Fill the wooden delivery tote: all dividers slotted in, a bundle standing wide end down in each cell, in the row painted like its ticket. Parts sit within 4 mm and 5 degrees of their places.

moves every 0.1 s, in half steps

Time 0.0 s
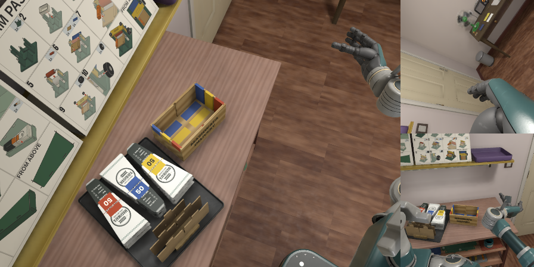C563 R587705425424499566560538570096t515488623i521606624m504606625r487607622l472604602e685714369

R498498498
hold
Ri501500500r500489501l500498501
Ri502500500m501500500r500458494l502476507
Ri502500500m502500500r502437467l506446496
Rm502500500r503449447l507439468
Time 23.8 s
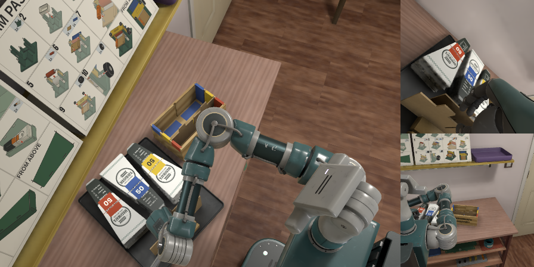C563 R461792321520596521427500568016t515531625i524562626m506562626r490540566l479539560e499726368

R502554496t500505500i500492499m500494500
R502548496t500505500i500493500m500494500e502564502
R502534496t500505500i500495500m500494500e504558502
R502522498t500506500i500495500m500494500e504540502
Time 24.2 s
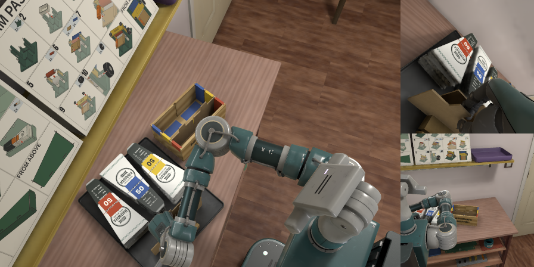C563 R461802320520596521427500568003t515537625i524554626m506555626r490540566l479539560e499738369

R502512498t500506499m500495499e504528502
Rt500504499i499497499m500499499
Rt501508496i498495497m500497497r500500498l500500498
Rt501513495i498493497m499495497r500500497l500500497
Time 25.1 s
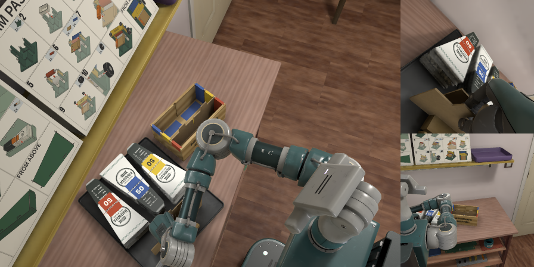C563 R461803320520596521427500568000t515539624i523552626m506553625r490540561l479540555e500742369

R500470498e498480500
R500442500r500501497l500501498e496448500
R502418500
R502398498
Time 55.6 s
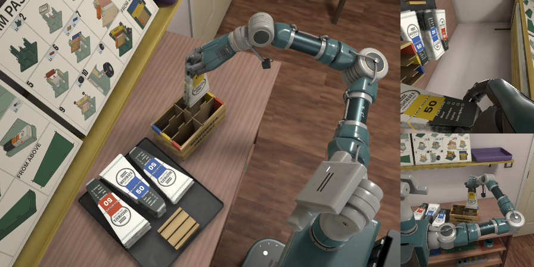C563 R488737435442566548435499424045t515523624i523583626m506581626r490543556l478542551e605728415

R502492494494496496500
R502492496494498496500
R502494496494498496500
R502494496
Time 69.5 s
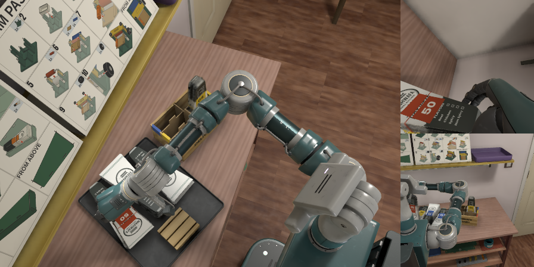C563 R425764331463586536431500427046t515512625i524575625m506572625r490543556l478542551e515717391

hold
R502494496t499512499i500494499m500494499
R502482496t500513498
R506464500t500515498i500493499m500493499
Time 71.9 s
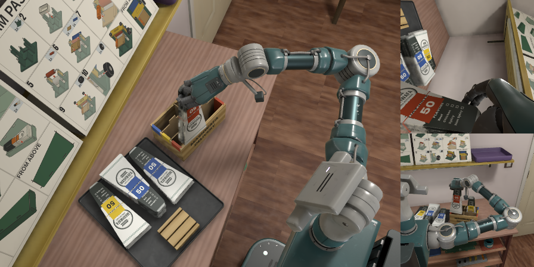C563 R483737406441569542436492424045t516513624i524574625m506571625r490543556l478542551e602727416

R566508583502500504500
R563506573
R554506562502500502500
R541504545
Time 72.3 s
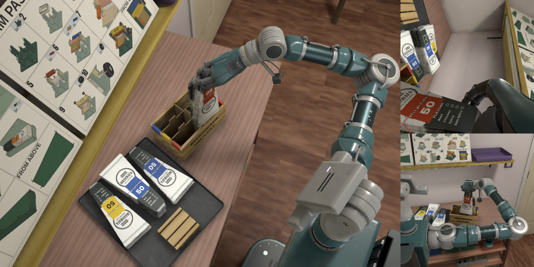C563 R494738421439567542436491423045t516513624i524574625m506571625r490543556l478542551e614730411

R528504532
R519500517
hold
R502498498
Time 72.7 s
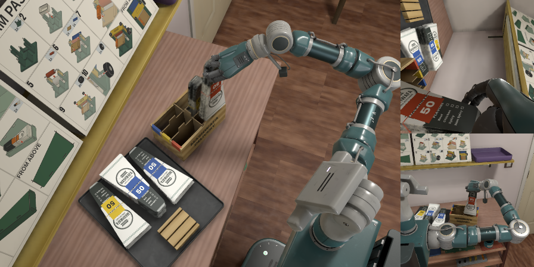C563 R500739427439567542437491423045t516513624i524574625m506571625r490543556l478542551e617731409

Rt500515499
hold
hold
hold
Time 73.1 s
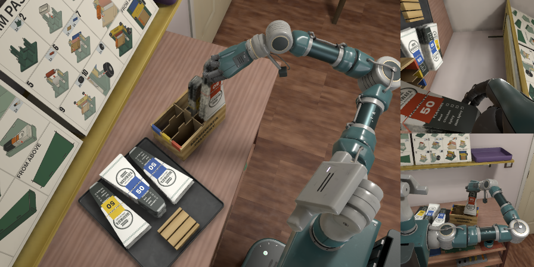C563 R499739427439567542437491423045t516513625i524574625m506571625r490543556l478542551e617731409

hold
hold
hold
R500498496
R500500496502498502500
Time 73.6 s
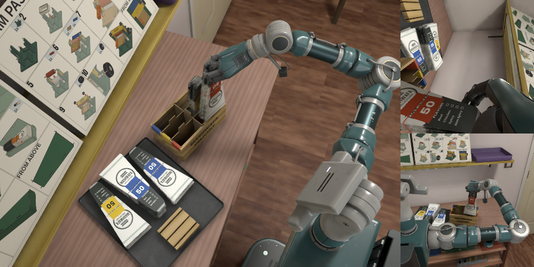C563 R499739427439567542437491423045t516513625i524574625m506571625r490543556l478542551e617731409

R500502496502498504500
R500504498502500504500
R498508500502500504500
R496512500502500504500
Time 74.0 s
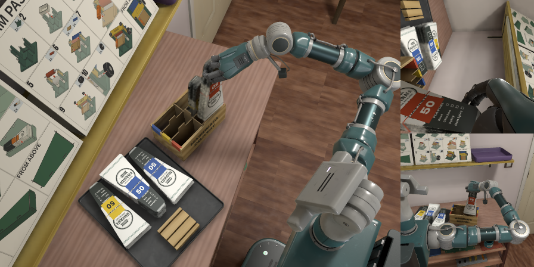C563 R499740427437565543437490423045t516513625i524574625m506571625r490543556l478542551e618731409

R496516500502498504500
R496518500
R496518502502500502500
R496518502
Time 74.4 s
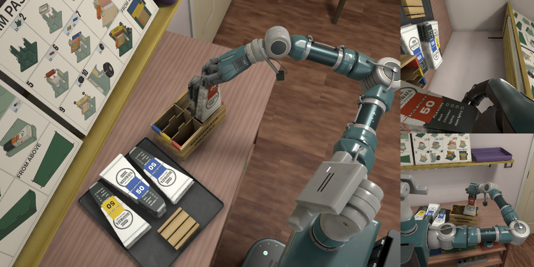C563 R498744428436563543438490422045t516513625i524574625m506571625r490543556l478542551e619731409

R498516500502500500500
R498512498504500498500
R496510494506500496500
R493508487506500494500
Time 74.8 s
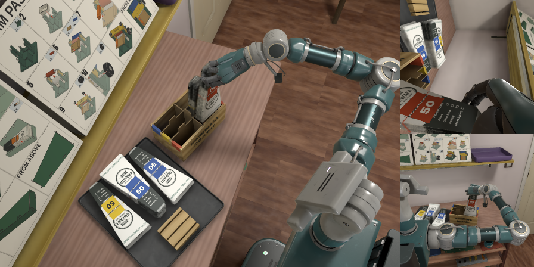C563 R497747429436563544438492422045t516513625i524574625m506571625r490543556l478542551e618731409

R491508483506500494500
R491510481506500494500
R491510481506500494500
R493508485504500496500
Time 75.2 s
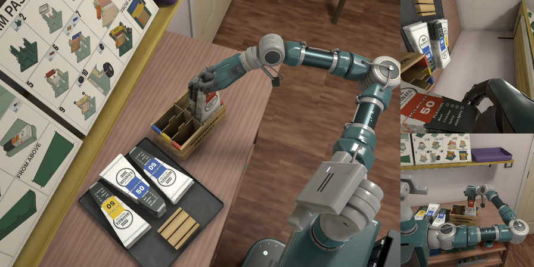C563 R496749427439564547438497422045t516513625i524574625m506571625r490543556l478542551e616731410

R495506488504500496500
R497502492502500498500
Rt499515498
hold
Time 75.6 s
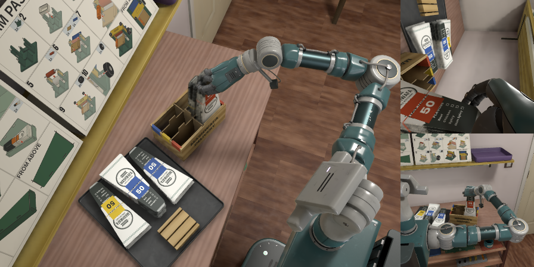C563 R494751425440564548438500422045t516513625i524574625m506571625r490543556l478542551e615731410

R502498496
R502500496
R502510496
R502522496
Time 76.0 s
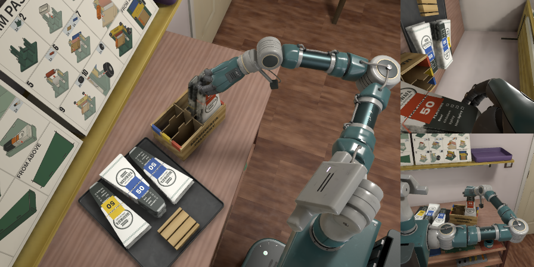C563 R495751425440564548438500422045t515513625i524574625m506572625r490543556l478542551e616731410

R502540496
R502556496
R500566496500502500500
R500566496
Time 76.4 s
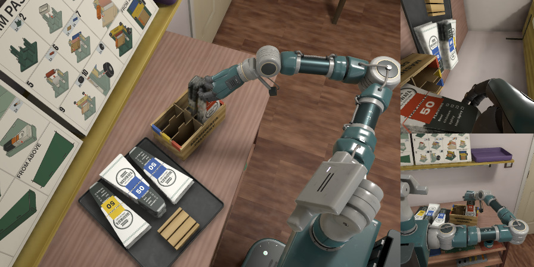C563 R495762425440564548437500422045t515513625i524574625m506572625r490543556l478542551e617732410

R502554496
R502538496
R502520496t501515498i499494499
R500510496
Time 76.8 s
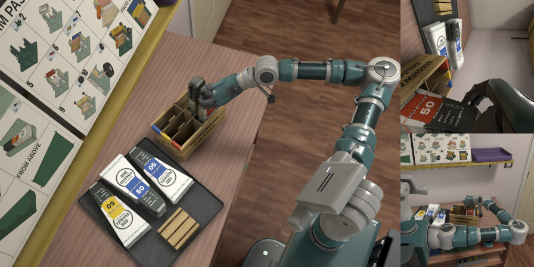C563 R495771425440564549437500422045t515513625i524574625m506572625r490543556l478542551e617732409

hold
R500500496
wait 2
R500500496t500507500i500497500m500496499
Rt501500500i501500500m500499500
Rt500499500i500501500m500501500
R500500496t500499500i500502500m500502500
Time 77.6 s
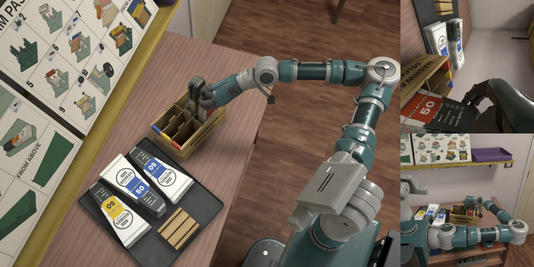C563 R495772425440564549437500422048t515510625i524575626m506572626r490543556l478542551e617732409

Rt500499500i499503500m500503500
R500496496t500498500i500503500m500503500
R500476496t500493500i500510500m500512500r500500503l501498502
R498450494t500489500i500514500m500516500r500499504l500499503
R491424481500500500500t500493500r500498507l501498506
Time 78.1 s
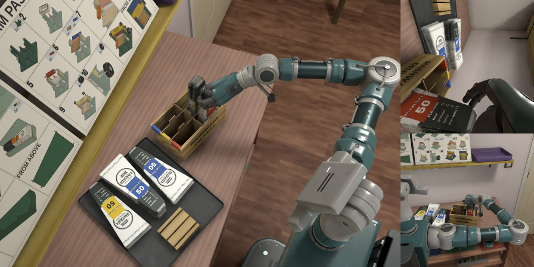C563 R495767425440564549437500422066t515504625i524585626m506584626r490542558l478541553e617732409

R480416465498500498500t500498500l500500504
R463440435496500494500t500502500r500501503l500500502
R448478410493502491500r500500502l500500502
R439510397493502491500r500500502
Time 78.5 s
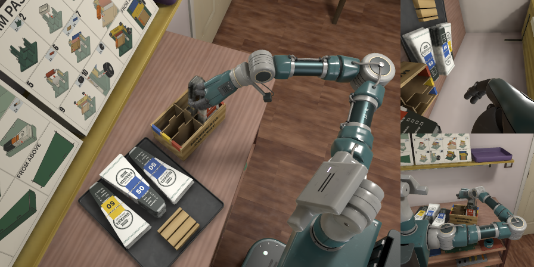C563 R488756414443567547437500423074t515502625i524591626m506590626r490541564l478540557e609731413

R441526398493502491500r500499502
R445542402493500489500l500500501e418502524
R447552404491500489500e414504520
R448558408491500491500r500500501e411506514
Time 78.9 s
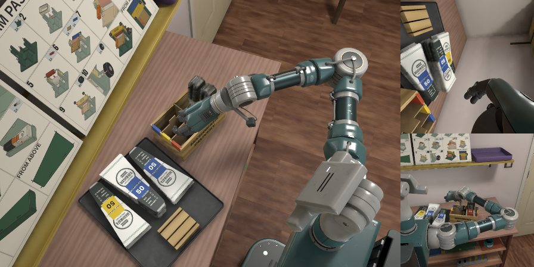C563 R476764395448573544436501423073t515502625i524591626m506591626r490540565l478540559e592732418

R448562408491502491500l501499501
R448560408493502491500
R448562408493500489500
R448560410493500491500
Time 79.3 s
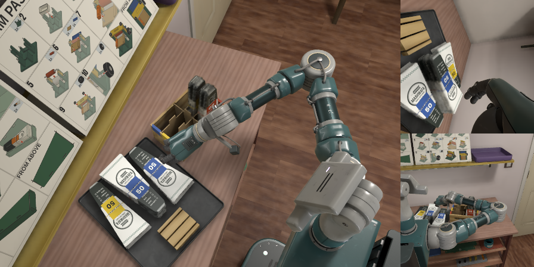C563 R465777376454579540435501424073t515502625i524591626m506591626r490540566l479539560e571736419

R450560410493500491500
R450560410493502491500e400534475
R450562410491500491500e404532469
R452564416493500491500
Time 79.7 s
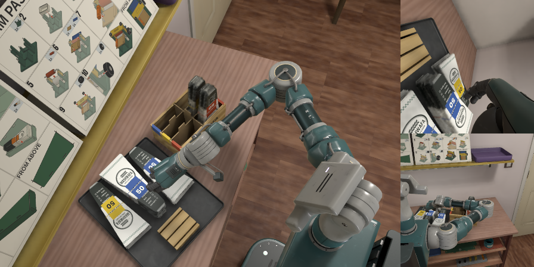C563 R455790359460584536435501424073t515502625i524591626m506591626r490540566l479539560e550743414

R457562427494500494500
R470556446496500496500
R482544465
R495524484
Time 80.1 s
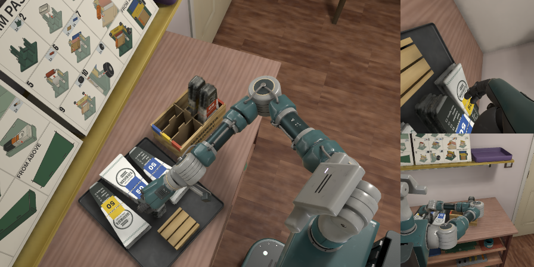C563 R448801347463587533434501424073t515502625i524591626m506591626r490540566l479539560e538750408

R501508492
hold
hold
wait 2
R500498500
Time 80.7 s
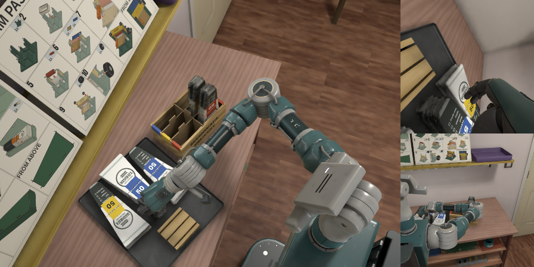C563 R448803347463587533435500424073t515502625i524591626m506591626r490540566l479539560e538751407

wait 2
R500500498
hold
R500502498t500501500i500498500m500497500
R502514496t500503500i500496500m500495500
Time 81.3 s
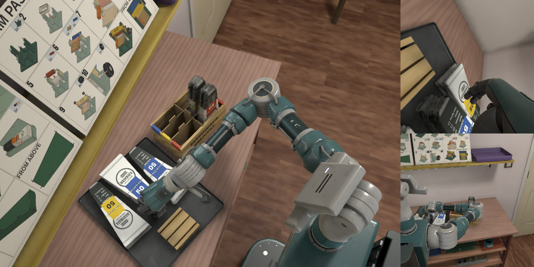C563 R447803347462587533435500424072t515503625i524590626m506589626r490540566l479539560e538751407

R502530496i500496500m500495500
R502542498t500503500i500496500m500495500
R500546498t500503500i500495500m500495500
R500536498t500503500m500495500
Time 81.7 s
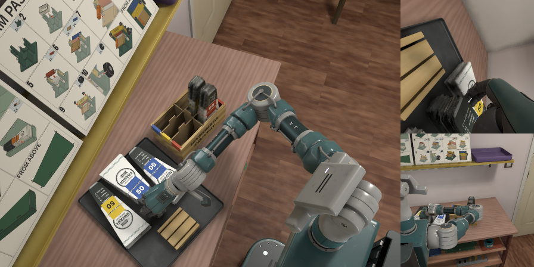C563 R448811347463587533435501424062t515506625i524584626m506583626r490540566l479539560e538756406

R500522496t500503500i500495500m500495500
Rt500503500i500495500m500495500
R502502496t500503500i500495500m500500499
Rt500503500i500495500m500502500
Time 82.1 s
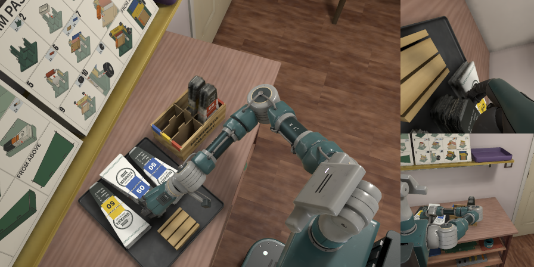C563 R447813347463587533435501424054t515509625i524579626m506579625r490540566l479539560e538757406

Rt500504500i500495500
R500500498t500504500i500495500m500501500
Rt500504500i500499500
Ri500498500m500498500r500500499
Rt500507499i500496499m500496499r500500497l500500498
Rt501508499m500495499l501500497
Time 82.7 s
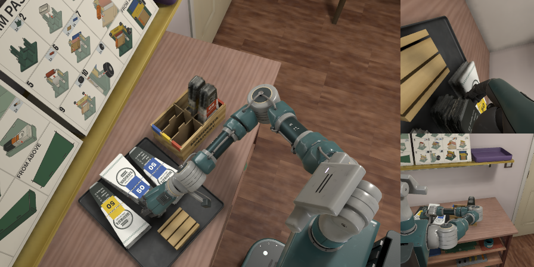C563 R448813347463587533435500424050t515513625i524576626m506579625r490540565l479539559e539758406

Rt501509499i499494499m500495499r500500497
R500496496i499493499r500500497l501501497
R502482496504500502500t500509499r500500497
R502462496506500506500r500500497l500500498
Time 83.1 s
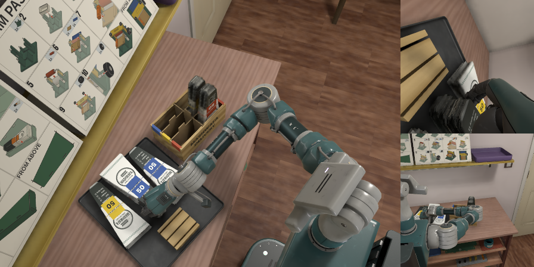C563 R448812347462586533435501424048t515513624i524575625m506577625r490540561l479540555e538757406

R500432500509502511500r500500497l500500498e499470510
R494408504513502515500e495458510
R483394511517500517500r500501497l500501498e493452510
R474394520517500519500e493450508
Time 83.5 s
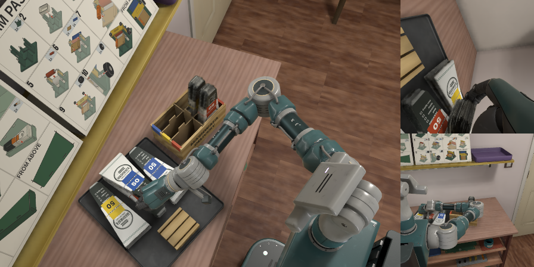C563 R445793349453578541434501425047t515514624i524575625m506577625r490541558l479540553e538750408

R462400531517500519500
R451406539519500519500m500498500r499501499l500501499
R440418548519500519500
R432430555517500521500
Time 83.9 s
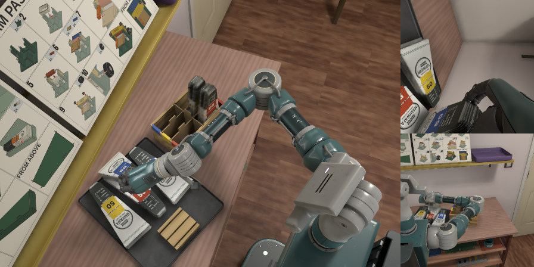C563 R434774358443565550434501425046t515514624i524575625m506576625r490542557l478541552e536741408

R427446561517500519500r500501499l500501499
R430462559515500517500
R440476548513500515500e486488493
R458488533509500511500e490492495
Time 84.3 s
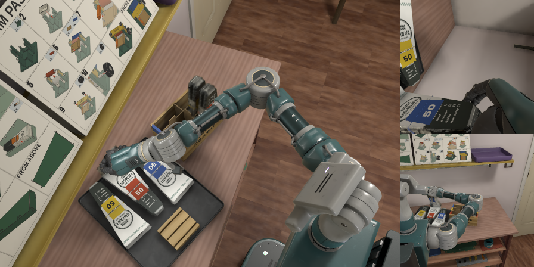C563 R421766370436554556434500425046t515514624i524575625m506575625r490542556l478542551e534738408

R479496515e492500495
R494500504
hold
hold
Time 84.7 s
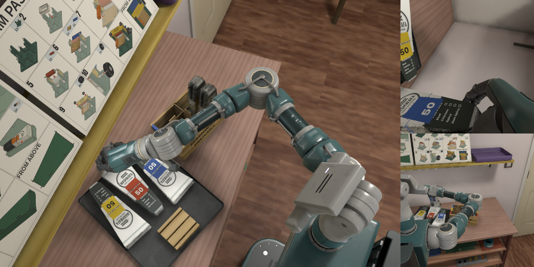C563 R419766371436552556434500425046t515514624i523575625m506575625r490542556l478542551e533738407

R508500495502500504500t501510499i500493499m500498499r500501500
R519496493503500508500t501512499i500492499m500497499
R528484496503500510500t501513499i499491499
R534468502503500510500t501514498i499490498m500496499
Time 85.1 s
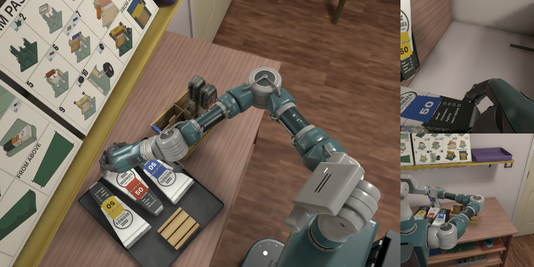C563 R422764371433548557434498425045t516515624i524575626m507575624r490543556l478542551e536740409

R543452515503500512500i499489498
R550442528499500510500
R553434546496500506500
R552428560494500500500
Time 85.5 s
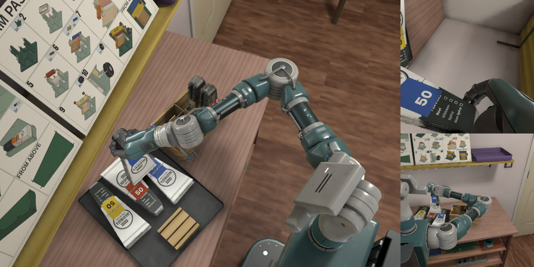C563 R432752379430545556435493425044t516515624i525575625m507574624r490543556l478542551e547736414

R555434570492500495500
R559440576490498495500e589448520
R562450581490498493500
R564456583490500493500
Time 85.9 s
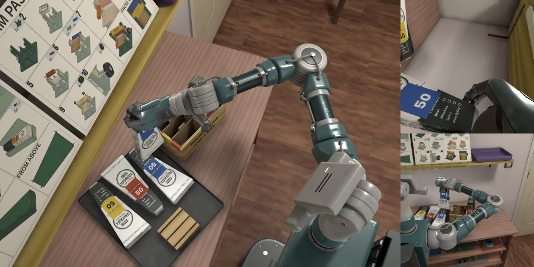C563 R444741395432551552435491424044t516515624i525574625m507574624r490543556l478542551e565727418

R568468583490500493500
R570478585490500493500
R570486587490500493500
R570492587488500493500
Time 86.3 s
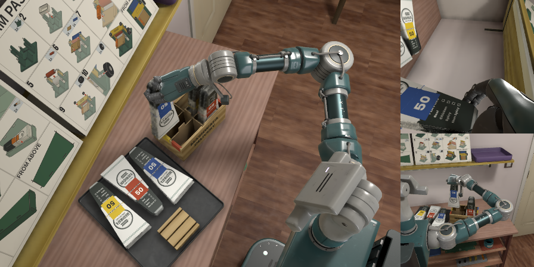C563 R457738411434556549435489425044t516515624i525574625m507574624r490543556l478542551e582725419

R566496591489500491500
R564496593491498489500e549506493
R560498590493498489500e536502495
R558498584493500491500
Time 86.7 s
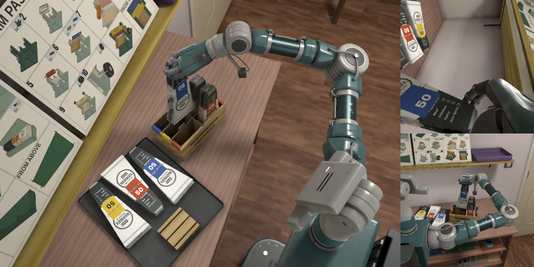C563 R472738432437565543435487425043t517515624i524574625m507573624r490543556l478542551e593727418

R551504572495500492500
R542504559497500492500t497513498m500499500
R531510546
R524514534
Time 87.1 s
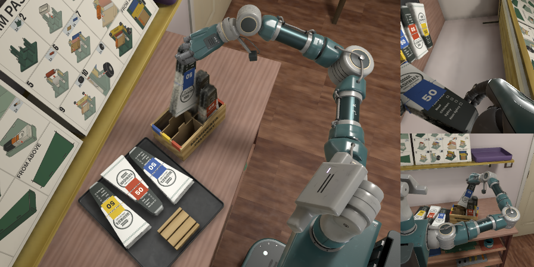C563 R479737443439567541435486425044t517516624i523577625m506573624r490543556l478542551e596728417

R513516517500500494500
R506516504
Rt496511499i500487499
hold
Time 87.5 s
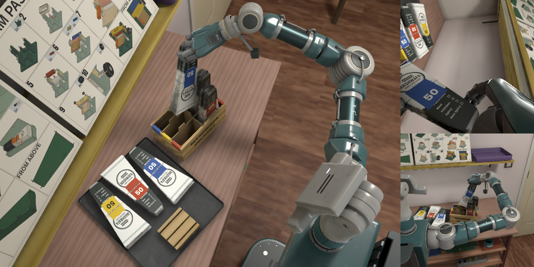C563 R480737444439568541435486426045t516517624i522578626m506574624r490543556l478542551e597728417

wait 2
Rt496509498i501486498
hold
R500514498504500494500
hold
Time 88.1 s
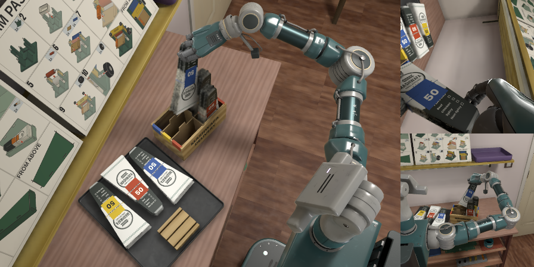C563 R481737444439568541434486426045t515516624i522578626m506574624r490543556l478542551e597728417

R498514496506500496500
R496514494508500497500
R493514489512500497500
R489516483516498497500
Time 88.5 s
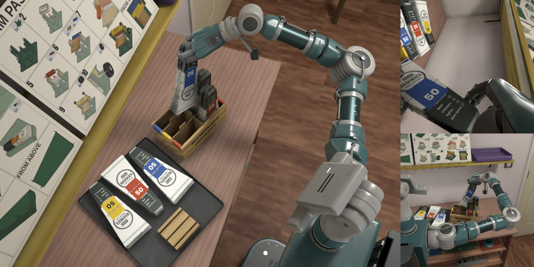C563 R480737444439567543434488426045t515516624i522578626m506574624r490543556l478542551e597728417

R485516479520498497500
R484516475524498498500t496511498m500498500
R482516475530500498500
R486516477532498498500
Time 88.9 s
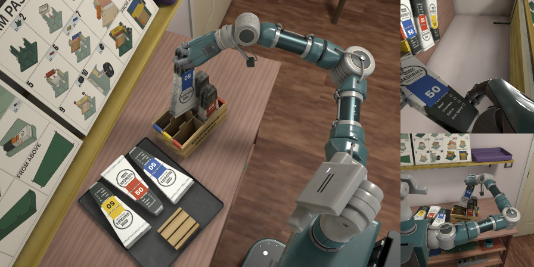C563 R477738440438558553434499424046t515515624i522578626m506574624r490543556l478542551e597728417

R493514485532498500500
R506514500528500500500
R517514513522500498500
R525514522516500497500t494513498i502486498m500499500
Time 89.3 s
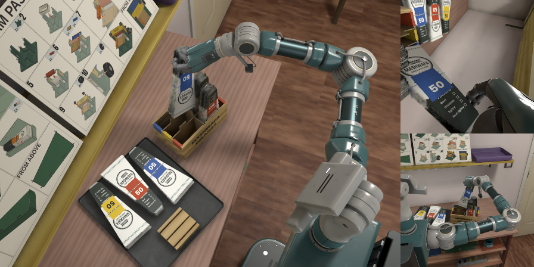C563 R477738440437547562434510425047t517514624i521580626m506573625r490543556l478542551e599729416

R524514524
R522516524506500494500
R517516517
R509516509
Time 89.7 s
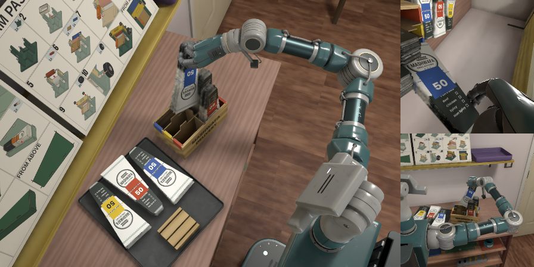C563 R481738445436544563434511426048t517514624i521581625m506574625r490543556l478542551e603729415

hold
hold
hold
hold
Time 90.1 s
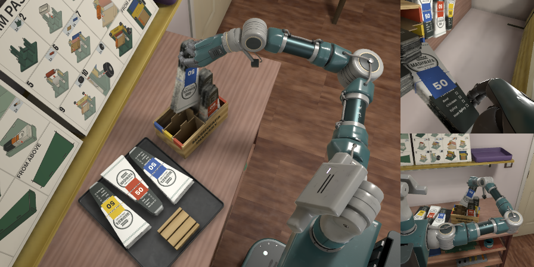C563 R481738445436544563434511426049t517514624i521581625m506574625r490543556l478542551e603729415

hold
hold
R502516500
hold
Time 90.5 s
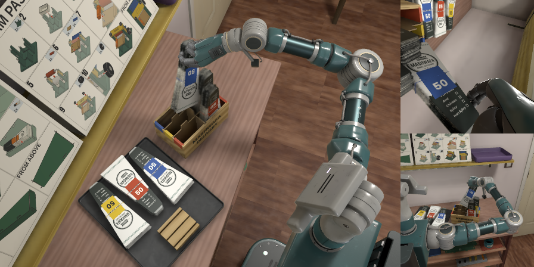C563 R481738445436544563434511426049t517514624i521581625m506574625r490543556l478542551e603729415

hold
R502516498
hold
hold
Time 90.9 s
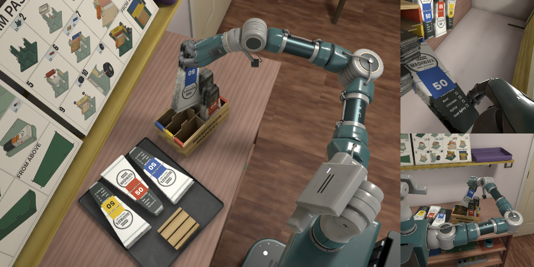C563 R481738445436544563434511426049t517514624i521581625m506574625r490543556l478542551e603729415

hold
hold
hold
hold
